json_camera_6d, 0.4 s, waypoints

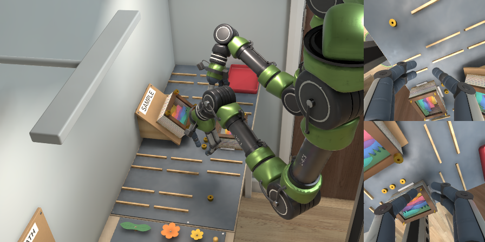R 131 -85 1686, 8 77 63, 59 -55 59, 26, tips 0 -22 145, 12 21 146, -12 21 146. L 72 83 1493, 8 76 64, -74 -38 55, 31, tips 0 25 146, 12 -24 147, -12 -23 146. Base. Camera 1128, -8 -77 -63
{"right": {"position": [0.131, -0.085, 1.686], "rotation": [-0.806, -0.324, 0.495, 0.586, -0.552, 0.593], "gripper": 0.026, "thumb": [0.000, -0.022, 0.145], "index": [0.012, 0.021, 0.146], "middle": [-0.012, 0.021, 0.146]}, "left": {"position": [0.072, 0.083, 1.493], "rotation": [-0.668, 0.518, -0.534, -0.739, -0.384, 0.553], "gripper": 0.031, "thumb": [0.000, 0.025, 0.146], "index": [0.012, -0.024, 0.147], "middle": [-0.012, -0.023, 0.146]}, "base": [0.000, 0.000, 0.000]}

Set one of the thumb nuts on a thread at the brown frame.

{"right": {"position": [0.100, -0.041, 1.653], "rotation": [-0.901, -0.215, 0.377, 0.427, -0.594, 0.682], "gripper": 0.027, "thumb": [0.000, -0.023, 0.145], "index": [0.012, 0.022, 0.146], "middle": [-0.012, 0.021, 0.147]}, "left": {"position": [0.069, 0.088, 1.490], "rotation": [-0.686, 0.508, -0.522, -0.723, -0.394, 0.567], "gripper": 0.027, "thumb": [0.000, 0.023, 0.145], "index": [0.012, -0.023, 0.146], "middle": [-0.012, -0.021, 0.146]}, "base": [0.000, 0.000, 0.000]}
